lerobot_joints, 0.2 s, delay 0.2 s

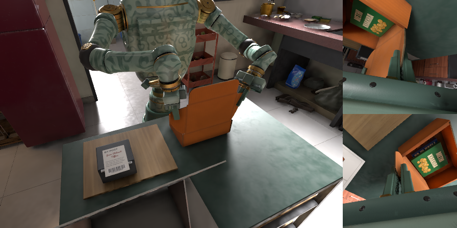R joints 82 27 -73 78 116 -110 18, 561 -134 993, 2 16 -99, -91 41 5, 6. L joints 52 37 -43 91 102 -81 -7, 560 137 971, 25 -64 -73, 91 41 -4, 2. Torso joints 350. Base. Camera 1051 -347 1412, -74 29 -61, 38 92 -2
{"right_j1.pos": 82.2, "right_j2.pos": 27.2, "right_j3.pos": -72.5, "right_j4.pos": 77.7, "right_j5.pos": 116.1, "right_j6.pos": -110.0, "right_j7.pos": 18.1, "right_grip.pos": 5, "left_j1.pos": 52.4, "left_j2.pos": 36.7, "left_j3.pos": -42.7, "left_j4.pos": 91.4, "left_j5.pos": 102.2, "left_j6.pos": -81.5, "left_j7.pos": -7.4, "left_grip.pos": 2, "t1.pos": 350.4, "forward.pos": 0.0, "left.pos": 0.0, "turn_left.pos": 0.0}

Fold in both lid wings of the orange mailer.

{"right_j1.pos": 85.7, "right_j2.pos": 28.4, "right_j3.pos": -79.5, "right_j4.pos": 85.9, "right_j5.pos": 112.3, "right_j6.pos": -105.6, "right_j7.pos": 55.6, "right_grip.pos": 7, "left_j1.pos": 47.7, "left_j2.pos": 37.0, "left_j3.pos": -46.1, "left_j4.pos": 110.4, "left_j5.pos": 69.2, "left_j6.pos": -82.0, "left_j7.pos": 41.4, "left_grip.pos": 0, "t1.pos": 350.3, "forward.pos": 0.0, "left.pos": -0.1, "turn_left.pos": 0.0}
